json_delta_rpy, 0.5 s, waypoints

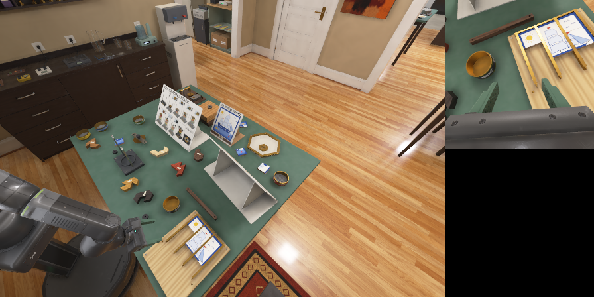R 651 60 929, 46 44 -77, 58 -81 -12, 74. Base. Camera 969 -182 1728, -8 67 -73, 99 10 -1

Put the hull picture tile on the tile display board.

{"arm": {"position": {"x": -177.1, "y": 95.3, "z": 14.1}, "rotation": {"roll": 0.0, "pitch": 6.6, "yaw": -12.3}}, "base": {"forward": 0.1, "left": -0.2, "turn_left": 0.0}}
